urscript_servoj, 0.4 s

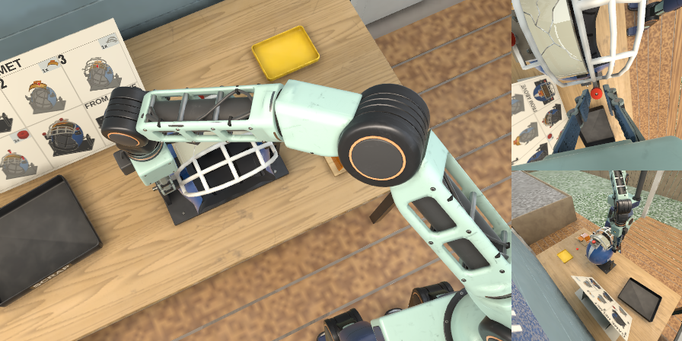R joints -28 54 34 69 -30 65 -39, 459 448 1001, 0 1 -100, -98 -21 0, 32. Torso joints 434. Base. Camera 115 367 1976, 30 -9 -95, -29 -96 0
servoj([-0.4854, 0.9358, 0.5935, 1.2095, -0.5172, 1.1366, -0.6864])
rq_move(196)
set_torso([0.434])
set_base([0.000, 0.000, 0.0000])

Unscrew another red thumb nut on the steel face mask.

servoj([-0.5759, 0.8928, 0.4166, 1.2115, -0.3596, 1.1009, 0.1529])
rq_move(255)
set_base([0.000, 0.000, -0.0001])
